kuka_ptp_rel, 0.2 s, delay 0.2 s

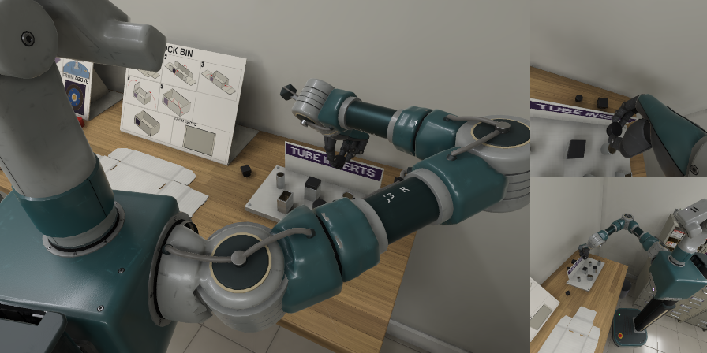R joints 106 59 -111 114 -123 85 -80, 542 -267 1002, 1 0 -100, 75 -66 0, 20, tips 15 28 124, 24 63 125, 6 63 125, -11 43 56, -22 42 51. Torso joints 705. Base. Camera -167 -248 1567, 73 17 -66, 19 -98 -4

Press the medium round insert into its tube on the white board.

PTP_REL {A1 1.17, A2 0.66, A3 -3.43, A4 0.33, A5 -0.93, A6 -1.98, A7 0.28}
GRIP(5.0)
SET_torso({t1 -3.3})
